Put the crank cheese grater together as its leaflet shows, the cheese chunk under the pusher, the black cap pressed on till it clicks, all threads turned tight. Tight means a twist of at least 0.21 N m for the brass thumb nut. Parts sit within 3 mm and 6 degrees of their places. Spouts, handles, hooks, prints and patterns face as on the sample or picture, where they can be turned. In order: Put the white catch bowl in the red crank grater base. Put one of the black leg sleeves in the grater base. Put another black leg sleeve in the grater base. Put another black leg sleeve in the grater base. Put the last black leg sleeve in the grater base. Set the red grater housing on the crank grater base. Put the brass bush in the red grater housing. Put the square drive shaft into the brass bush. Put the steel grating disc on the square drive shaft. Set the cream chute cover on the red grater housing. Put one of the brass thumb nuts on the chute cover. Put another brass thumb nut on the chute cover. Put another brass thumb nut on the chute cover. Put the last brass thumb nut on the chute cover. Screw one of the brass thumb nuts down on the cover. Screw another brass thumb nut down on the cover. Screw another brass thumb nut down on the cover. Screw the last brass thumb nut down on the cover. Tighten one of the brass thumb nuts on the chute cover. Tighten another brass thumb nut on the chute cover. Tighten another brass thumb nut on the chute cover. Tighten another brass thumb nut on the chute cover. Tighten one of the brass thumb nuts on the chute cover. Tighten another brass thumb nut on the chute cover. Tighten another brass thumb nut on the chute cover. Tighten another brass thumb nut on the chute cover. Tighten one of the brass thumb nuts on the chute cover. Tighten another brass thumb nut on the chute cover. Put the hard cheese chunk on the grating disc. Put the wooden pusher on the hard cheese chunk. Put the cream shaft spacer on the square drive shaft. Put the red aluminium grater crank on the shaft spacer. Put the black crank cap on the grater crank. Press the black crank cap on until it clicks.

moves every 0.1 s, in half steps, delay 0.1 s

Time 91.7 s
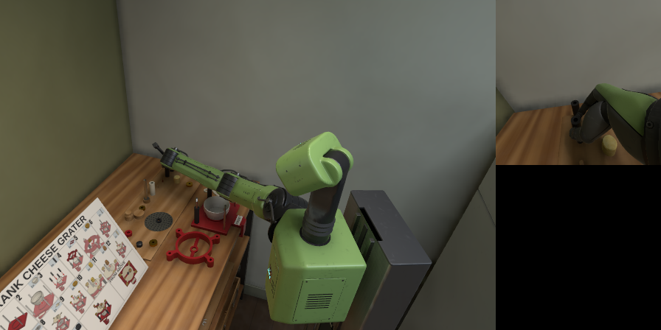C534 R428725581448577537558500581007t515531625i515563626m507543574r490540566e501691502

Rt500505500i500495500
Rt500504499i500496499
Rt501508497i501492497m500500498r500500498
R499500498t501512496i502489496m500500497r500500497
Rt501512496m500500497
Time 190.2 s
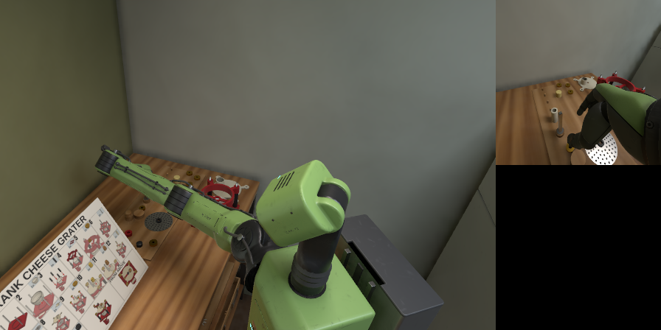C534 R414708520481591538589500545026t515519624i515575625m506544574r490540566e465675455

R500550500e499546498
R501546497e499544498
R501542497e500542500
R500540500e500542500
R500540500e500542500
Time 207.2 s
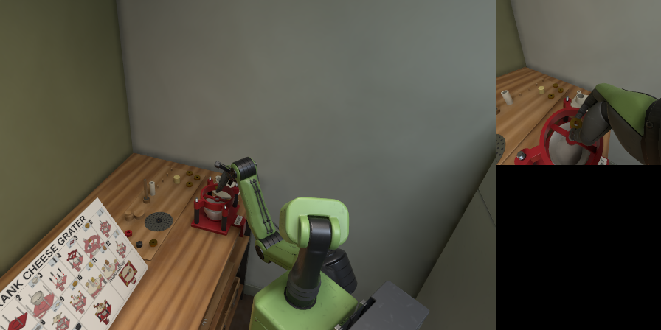C534 R488710521458590504513501599010t515528624i515563625m506544567r490541560e538726462

R498522500
hold
hold
hold
hold
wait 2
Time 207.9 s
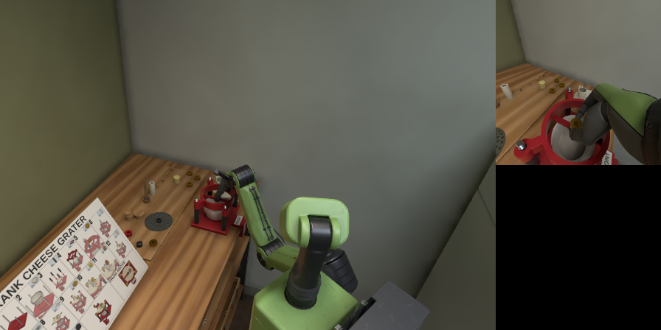C534 R488714521457590504513502599010t515528624i515563625m506544567r490541560e539728461

R500502500502498498500
R500506500
R500508500502498498500
R500508500
R500508500
R500508500
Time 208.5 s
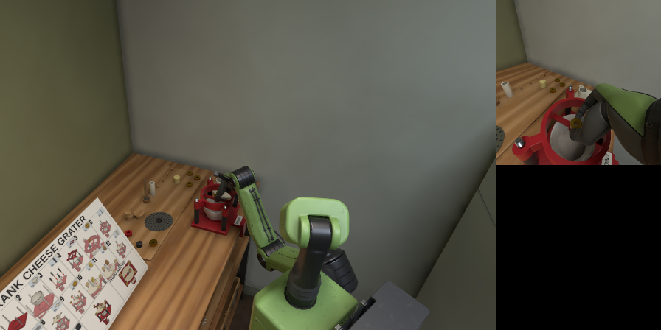C534 R488716521458591505512500599010t515528624i515563625m506544567r490541560e540729460

hold
hold
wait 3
Rt500503500i500497500
Rt500499500i500499500
Rt500498500i500501500
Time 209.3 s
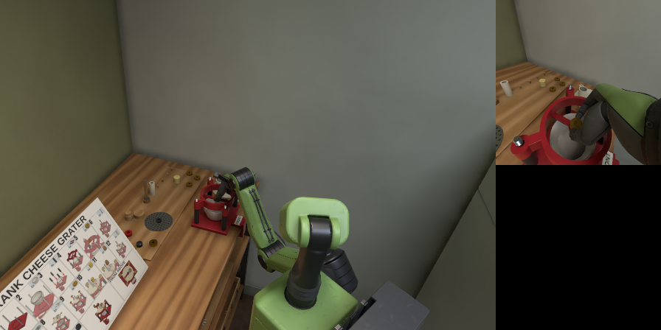C534 R488717521459591505512500599011t515528624i515564626m506544567r490541560e540729460

Rt500497500i500503500
Rt500497500i500504500
Rt500494500i500508500m500500502r500500502
Rt500496500m500499503r500499504
Rt500497500i500505500m500499505r500499505
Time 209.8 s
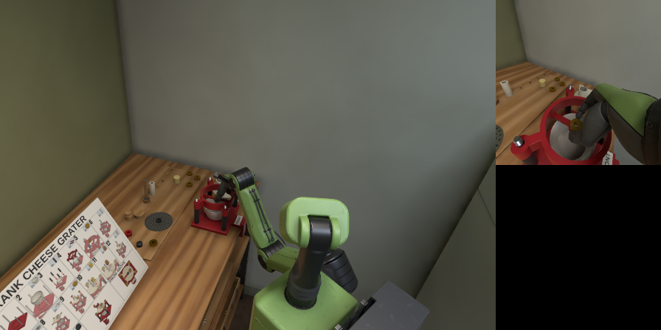C534 R488717521458591505512500599018t515524624i515568626m506544568r490541560e540729460

Rm500500505
Rr500500502
R500494500r500500501
R500482500r500500501
R502468504
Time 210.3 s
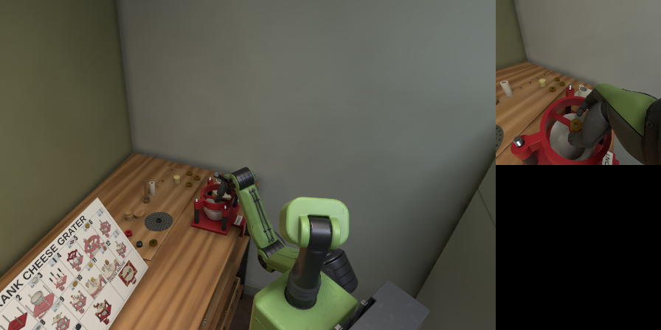C534 R488716521458591505512500599023t515521624i515573626m506544574r490540565e540729460

R504458510500502500500
R510454530500508502500m500500501
R522454556500516504500
R532454574502522506500
R540450582502524508500
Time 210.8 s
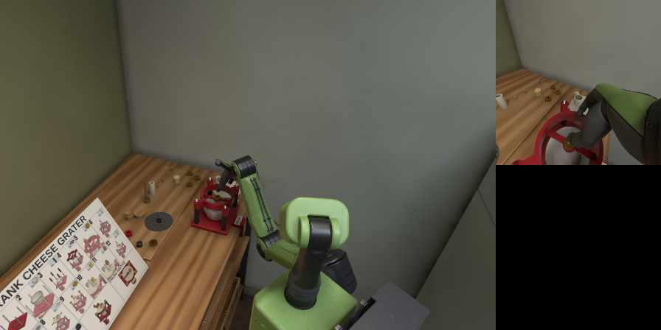C534 R491706528458590507518500598023t515521624i515573626m506544574r490540566e539720466

R544452580502524508500
R544456568502522508500
R540466554502518506500
R532474538502514506500
R520484522500508504500
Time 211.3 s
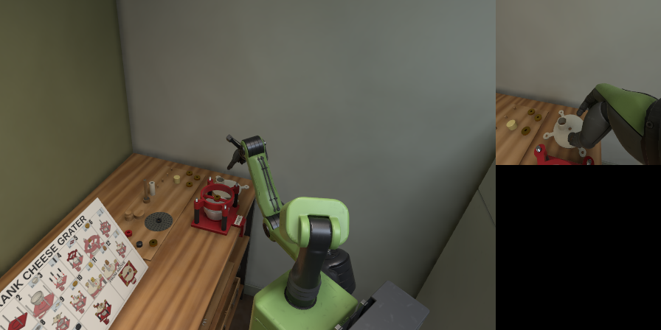C534 R502693548454587517538502593023t515521624i515573626m506544574r490540566e544706476

R510492510
hold
hold
hold
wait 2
R500500500500500500500 B500500507
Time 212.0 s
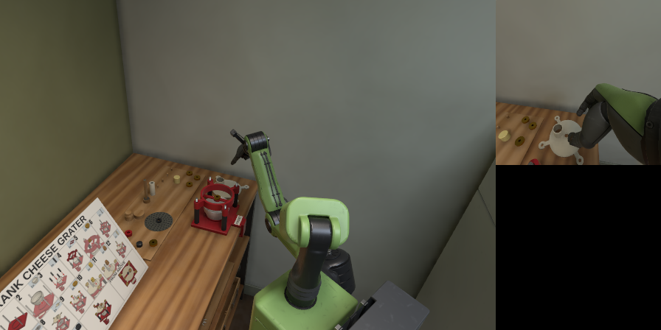C534 R504692550453587518540502592023t515521624i515573626m506544574r490540566e544705477

B500500520
R498500498 B500500536
R494500498 B500500549
B500500559
R498500498 B500500567
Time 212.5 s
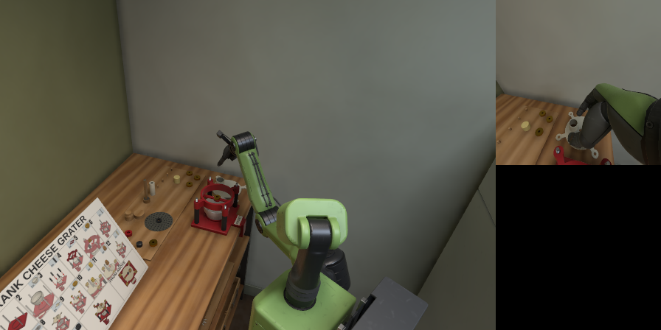C534 R482692544451586513529502596023t515521624i515573626m506544574r490540566e528705475

B500500573
R498500498 B500500575
B500500574
B500500570
B500500564
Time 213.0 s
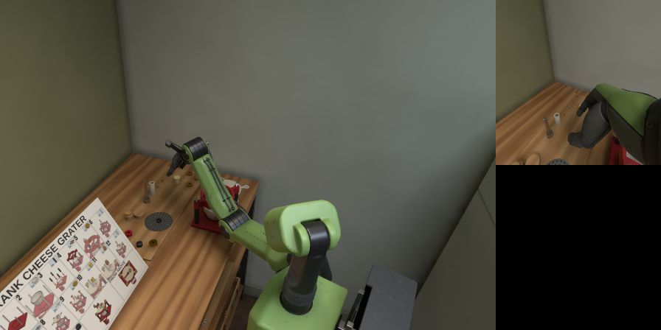C534 R434692519450586499503502600023t515521624i515573626m506544574r490540566e497705465

B500500555
B500500543
R502500501 B500500530
B500500515
R502498504
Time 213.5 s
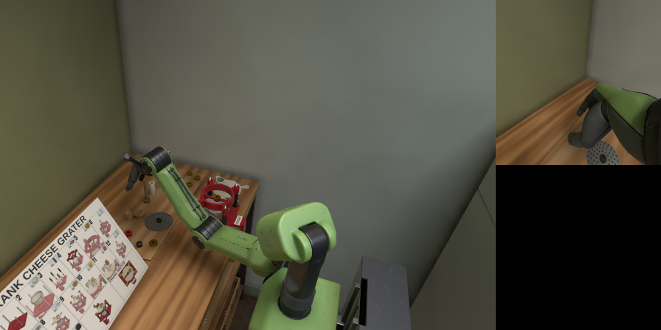C534 R410692499451587491487502599023t515521624i515573626m506544574r490540566e484705457

hold
hold
hold
R499500502i500498500
R501504514500504500500t500504501i500494500
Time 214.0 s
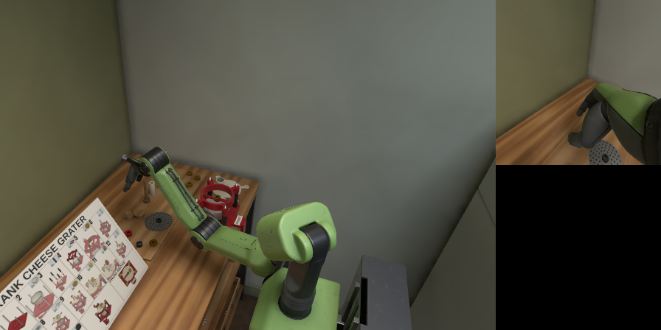C534 R410692499451587491486502599023t515521624i515573626m506544574r490540566e483705457

R503510530501508503500
R504516547501510503500t500505500i500495500
R507522561501514503500t500504499i500495499
R512524576501518505500i500499500
R518530586503518507500t500501500
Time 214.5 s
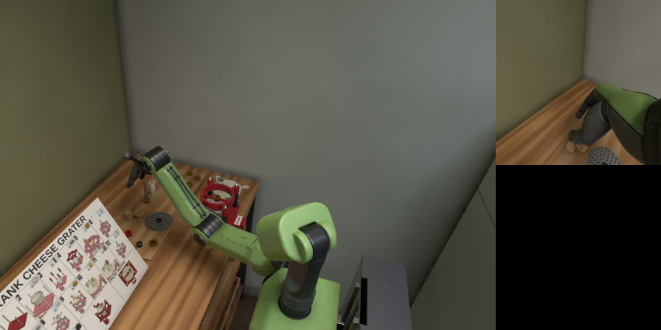C534 R411696510448585496495502600013t515527624i515566625m507544574r490540566e487704462

R521530588503520507500
R526530584500520507500
R526530569501516505500
R522532553502512504500
R515532530502508504500
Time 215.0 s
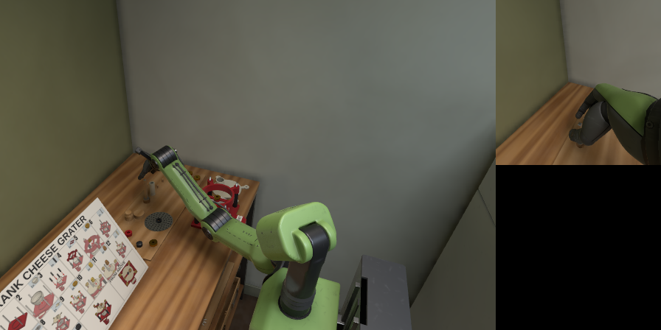C534 R416704532444582506511501599013t515527624i515567626m507544574r490540566e493703467

R506530509502504501500
R503518499
R501506498
hold
hold
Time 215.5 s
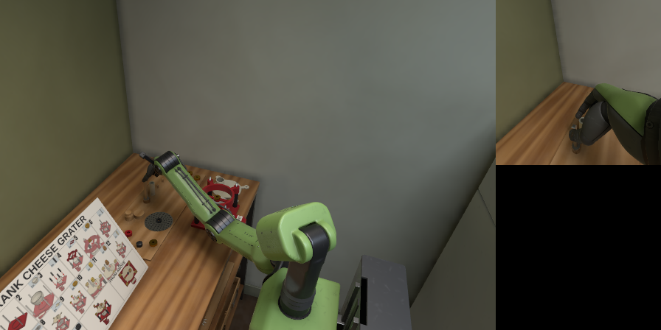C534 R417709534443582508514500599013t515527624i515567626m507544574r490540566e495706467

R500500500
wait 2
R493510503
R487520506500498500500
R489526503
R496526500
R500522500
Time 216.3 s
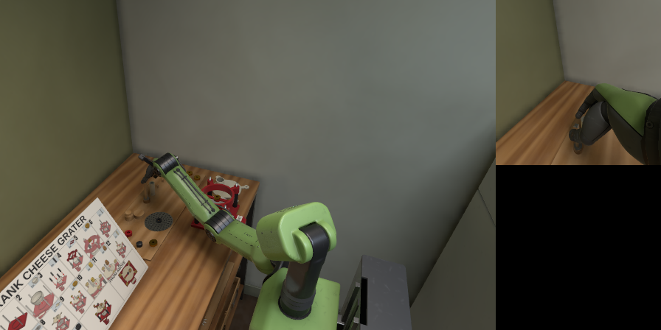C534 R415713535443582507513500599013t515527624i515567626m507544574r490540566e494707467

R500514500
R500508500
hold
R501500498
hold
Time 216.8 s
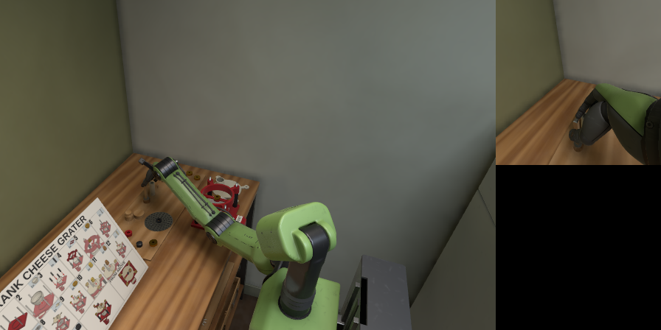C534 R415716535443582507513500599013t515527624i515567626m507544574r490540566e495708466

hold
Rt500504500i500495500
Rt500505500i500494500
Rt500505500i500494500
Rt500505500i501493500
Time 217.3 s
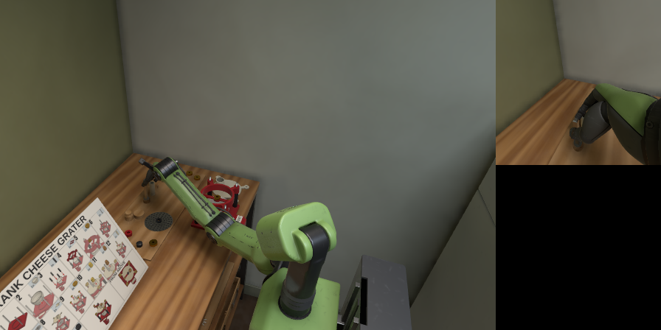C534 R416716535443582507513500599006t515531624i516561626m507544574r490540566e495708466

Rt500504500i501494500
Rt500504500i501493500
Rt500505500i501493499
Rt500503499i500496498
Rt501507498i501493497m500500498r500500499
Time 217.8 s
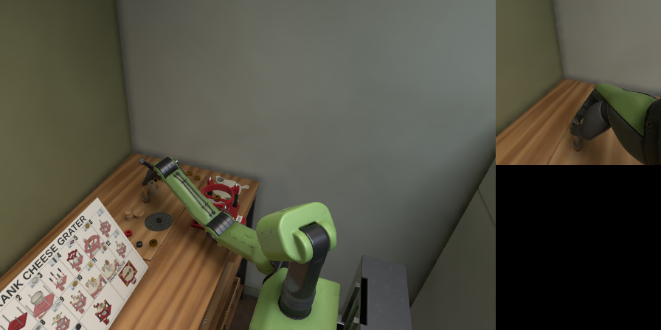C534 R416716535443582507513500599000t515534625i516555626m507544575r490540566e495708466

Rt501512496i502489496m500500497r500500497
Rt501512496i502488496m500500497
Rt501512496i502487495m500500497r500500497
Rm500500497r500500497
Rm500500497
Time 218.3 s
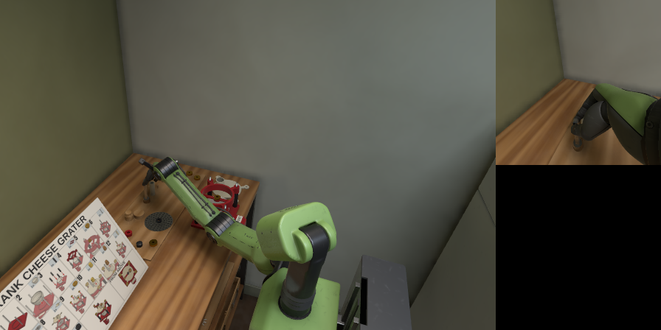C534 R416716535443582507513500599000t515536624i516555626m507544570r490540562e495708466

R500498500m500500497r500500497
R500490500
R500482500t502512496m500500497r500501497
R500472500
R499462497500498500500i502488496m500500497r500501498
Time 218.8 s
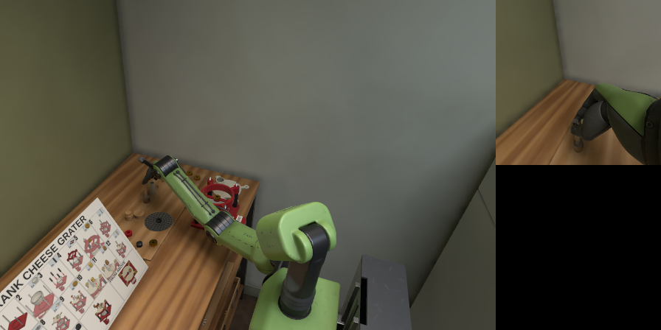C534 R416713535443582507513500599000t515536624i516555626m507544566r490541558e494706467

R495448490500496500500
R490436478499494502500
R480430455496492502500m500501498r500501499
R475428433496490502500
R474428423496488502500
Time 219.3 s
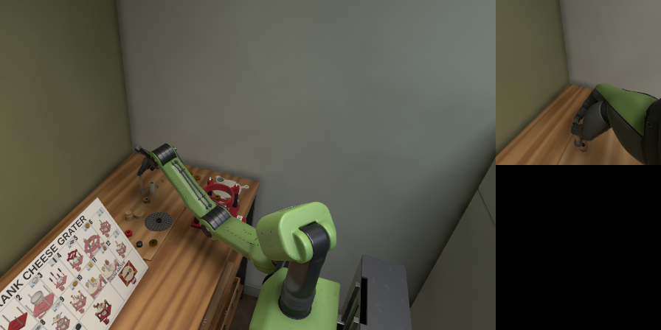C534 R412697526442581502507502600000t515536624i517555626m507545563r490542556e489700465

R478426421495486501500
R483426420496486500500
R487428417497486501500
R492428418497486501500
R496428418496486502500
